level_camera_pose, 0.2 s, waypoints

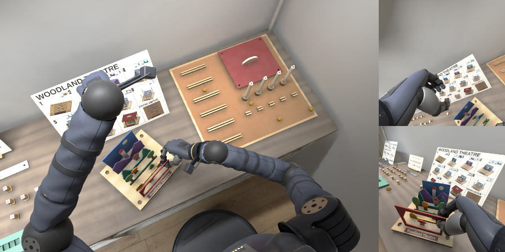R -85 959 199, -42 84 -35, -70 -5 71, 0, tips 15 40 124, 24 52 125, 6 53 125, -10 43 56, -22 41 51. L -200 636 300, 0 100 0, 56 0 -83, 30, tips 15 -24 124, 21 -69 126, 4 -69 125, -12 -70 122, -27 -72 109. Base. Camera 1083, 0 94 33, 100 0 0
R479740300458584465430495571000t500500500i500500500m500500500r500500500l500500500 L450659325500600500556500417030t500500500i500500500m500500500r500500500l500500500 B500500500

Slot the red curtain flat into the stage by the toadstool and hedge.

R478740299459585466430494571000t502519492i498491497m499491495l501499501 L450659325500600500556500417029
